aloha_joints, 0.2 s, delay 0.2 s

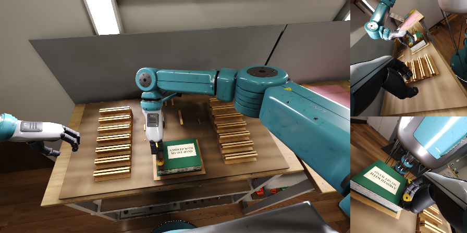R joints 79 6 -93 64 111 -91 -110, 405 -15 889, 0 -1 -100, -97 23 0, 18, tips 14 30 124, 24 63 126, 6 63 125. L joints 79 72 -88 111 107 -50 -47, 413 264 944, 0 0 -100, -26 96 0, 33, tips 15 -23 124, 24 -71 125, 7 -70 126. Torso joints 334. Base. Head -12 52. Camera 133 -15 1383, 60 -13 -79, -20 -98 0
[1.384, 1.262, -1.542, 1.936, 1.862, -0.877, -0.823, 0.34, 0.015, -0.023, 0.124, 0.024, -0.071, 0.125, 0.007, -0.070, 0.126, 1.382, 0.105, -1.616, 1.115, 1.946, -1.594, -1.924, 0.19, 0.014, 0.030, 0.124, 0.024, 0.063, 0.126, 0.006, 0.063, 0.125, 0.334, 0.000, 0.000, 0.000, -0.206, 0.907]

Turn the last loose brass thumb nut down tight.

[1.384, 1.260, -1.543, 1.935, 1.861, -0.876, -0.823, 0.34, 0.015, -0.022, 0.124, 0.023, -0.071, 0.125, 0.007, -0.070, 0.126, 1.341, 0.430, -1.599, 1.551, 1.832, -1.036, -1.091, 0.03, 0.017, 0.041, 0.121, 0.022, 0.056, 0.124, 0.006, 0.058, 0.123, 0.334, 0.000, 0.000, 0.000, -0.208, 0.906]
